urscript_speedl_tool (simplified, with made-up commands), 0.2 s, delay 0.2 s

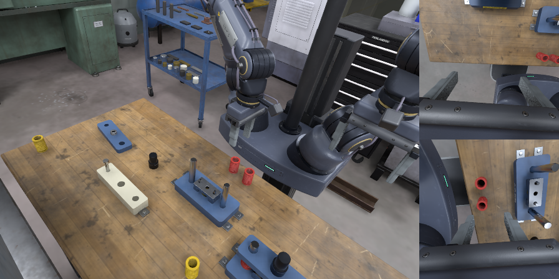R 133 473 579, -1 100 -2, -71 -2 -70, 53. L 346 345 380, 0 100 0, -70 0 71, 110. Base. Camera 636, 6 64 76, 100 -9 0

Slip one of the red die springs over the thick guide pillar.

right: speedl(in_tool([-0.008, -0.012, 0.140, 0.02, -0.01, 0.00]), a=5)
right: rq_move(133)
left: speedl(in_tool([0.002, -0.001, 0.001, 0.00, 0.00, 0.00]), a=5)
left: rq_move(0)
set_base([0.000, 0.000, 0.00])
